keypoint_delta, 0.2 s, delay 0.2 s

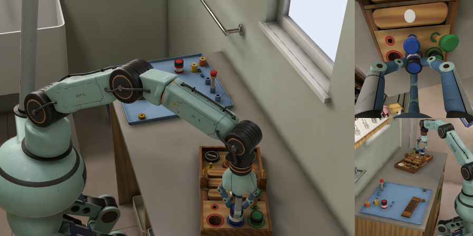R 167 1102 1012, 1 100 0, 81 0 -58, 32, tips 0 -24 146, 21 12 146, -22 13 146. Base. Camera 1189, 0 61 79, 100 0 0

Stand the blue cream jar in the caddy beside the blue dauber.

R500506500512499492488499509t500510496i487494495m512492495 B500500500
